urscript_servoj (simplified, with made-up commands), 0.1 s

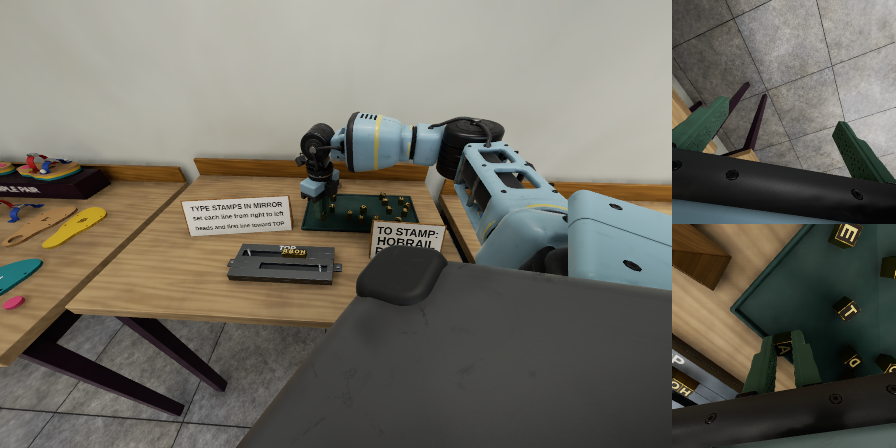R joints 120 67 -98 91 -89 85 20, 514 -451 52, 1 0 -100, 6 -100 0, 17. L joints 149 55 -88 107 -63 112 -123, 419 285 313, 0 0 -100, 0 100 0, 110. Torso joints 409. Base. Head -52 41. Camera 164 -67 462, 46 -59 -66, -79 -61 0
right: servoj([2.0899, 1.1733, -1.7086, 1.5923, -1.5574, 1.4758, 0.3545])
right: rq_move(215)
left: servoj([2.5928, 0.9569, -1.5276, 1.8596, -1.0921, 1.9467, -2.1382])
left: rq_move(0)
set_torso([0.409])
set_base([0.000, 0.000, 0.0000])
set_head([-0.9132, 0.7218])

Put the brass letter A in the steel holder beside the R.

right: servoj([2.1151, 1.1444, -1.6825, 1.6401, -1.5464, 1.5227, 0.3522])
right: rq_move(255)
left: servoj([2.5921, 0.9579, -1.5279, 1.8590, -1.0929, 1.9466, -2.1400])
set_base([0.000, 0.000, -0.0002])
set_head([-0.9112, 0.7213])
